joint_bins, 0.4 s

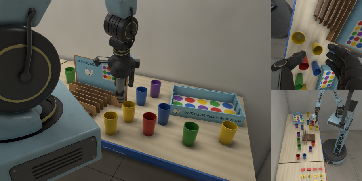R joints -13 25 16 144 10 -2 -34, 443 231 178, 17 20 -96, 61 75 26, 68, tips 0 -48 176, 30 43 178, 0 43 178, -30 43 178. Torso joints 627. Base. Camera 47 -386 584, 53 70 -49, 82 -58 5

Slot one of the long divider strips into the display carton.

77 135 112 118 201 118 107 91 128 132 128 128 124 128 128 124 128 128 124 128 128 128 128 128
